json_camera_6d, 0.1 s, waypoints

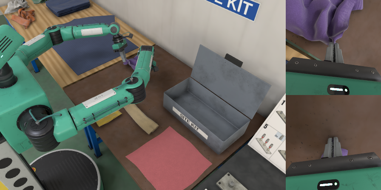R 27 -97 1493, 2 70 71, -73 50 -47, 3. L -120 -231 1569, 27 87 42, -38 50 -78, 3. Base. Camera 1012, -2 -70 -71
{"right": {"position": [0.027, -0.097, 1.493], "rotation": [0.686, 0.509, -0.520, -0.727, 0.500, -0.471], "gripper": 0.003}, "left": {"position": [-0.120, -0.231, 1.569], "rotation": [0.887, -0.051, -0.459, -0.376, 0.498, -0.782], "gripper": 0.003}, "base": [0.000, 0.000, 0.000]}

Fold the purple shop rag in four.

{"right": {"position": [0.017, -0.125, 1.465], "rotation": [0.691, 0.505, -0.517, -0.723, 0.501, -0.476], "gripper": 0.006}, "left": {"position": [-0.121, -0.252, 1.547], "rotation": [0.854, 0.022, -0.521, -0.455, 0.519, -0.724], "gripper": 0.006}, "base": [0.000, 0.000, 0.000]}
